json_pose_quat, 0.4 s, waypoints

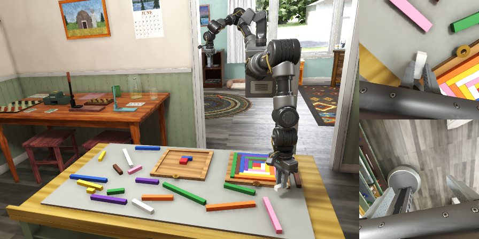R 414 -349 398, 0 0 -100, 0 -100 0, 110. L -30 700 74, 0 0 -100, 62 -78 0, 18. Base. Camera 83 1641 711, 28 -89 -35, -96 -27 -8
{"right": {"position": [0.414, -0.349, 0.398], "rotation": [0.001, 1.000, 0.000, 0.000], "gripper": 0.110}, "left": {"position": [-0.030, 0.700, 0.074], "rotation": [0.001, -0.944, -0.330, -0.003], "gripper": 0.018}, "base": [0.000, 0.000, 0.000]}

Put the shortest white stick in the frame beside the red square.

{"right": {"rotation": [0.000, 1.000, 0.000, 0.000]}, "left": {"position": [0.013, 0.597, 0.077], "rotation": [-0.001, -0.829, -0.559, -0.001], "gripper": 0.008}}
